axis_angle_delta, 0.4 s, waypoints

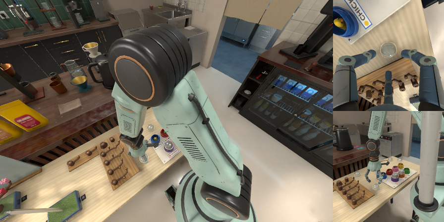R 299 167 77, 1 0 -100, -54 84 0, 66, tips 0 -40 146, 35 21 147, -35 20 147. Base. Camera 35 169 754, 52 -34 -78, -54 -84 0

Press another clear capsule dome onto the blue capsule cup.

position: 0.0 0.0 -3.5; gripper: 4.8; thumb: 0.0 0.8 0.0; index: -0.8 -0.5 0.0; middle: 0.9 -0.5 0.0
base: 0.0 0.0 0.0
